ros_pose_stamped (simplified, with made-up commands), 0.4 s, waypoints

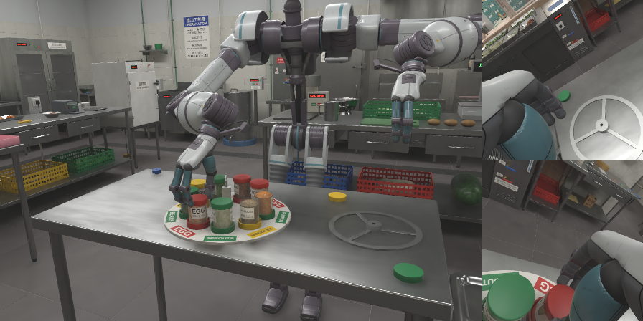R 830 -61 94, 1 0 -100, 93 -37 1, 48, tips 20 21 153, 30 89 154, 5 90 153. L 575 440 248, 1 0 -100, -100 -1 -1, 75, tips 21 -10 153, 30 -106 155, 6 -106 155. Base. Camera 1666 423 445, -89 -37 -25, -38 92 -3
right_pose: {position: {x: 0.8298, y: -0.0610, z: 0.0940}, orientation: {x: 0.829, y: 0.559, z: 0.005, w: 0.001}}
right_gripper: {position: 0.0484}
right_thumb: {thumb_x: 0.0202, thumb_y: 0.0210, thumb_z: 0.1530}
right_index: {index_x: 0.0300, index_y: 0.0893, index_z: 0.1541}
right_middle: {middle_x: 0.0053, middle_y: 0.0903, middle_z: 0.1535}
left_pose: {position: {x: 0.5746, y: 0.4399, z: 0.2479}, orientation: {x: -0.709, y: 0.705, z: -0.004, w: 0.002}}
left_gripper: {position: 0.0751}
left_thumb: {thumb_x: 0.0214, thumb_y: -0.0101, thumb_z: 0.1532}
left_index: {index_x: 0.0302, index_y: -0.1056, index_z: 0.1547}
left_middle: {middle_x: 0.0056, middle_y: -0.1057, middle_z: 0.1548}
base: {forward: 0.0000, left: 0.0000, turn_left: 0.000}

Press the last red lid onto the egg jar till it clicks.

right_pose: {position: {x: 0.8290, y: -0.0617, z: 0.0761}, orientation: {x: 0.829, y: 0.559, z: 0.001, w: -0.001}}
right_gripper: {position: 0.0339}
right_thumb: {thumb_x: 0.0243, thumb_y: 0.0580, thumb_z: 0.1440}
right_index: {index_x: 0.0293, index_y: 0.0668, index_z: 0.1482}
right_middle: {middle_x: 0.0060, middle_y: 0.0778, middle_z: 0.1502}
left_pose: {position: {x: 0.5777, y: 0.4398, z: 0.2472}, orientation: {x: -0.709, y: 0.705, z: -0.003, w: 0.002}}
left_gripper: {position: 0.0756}
left_thumb: {thumb_x: 0.0208, thumb_y: -0.0099, thumb_z: 0.1532}
left_index: {index_x: 0.0301, index_y: -0.1063, index_z: 0.1546}
left_middle: {middle_x: 0.0056, middle_y: -0.1059, middle_z: 0.1549}
base: {forward: 0.0001, left: 0.0001, turn_left: 0.000}
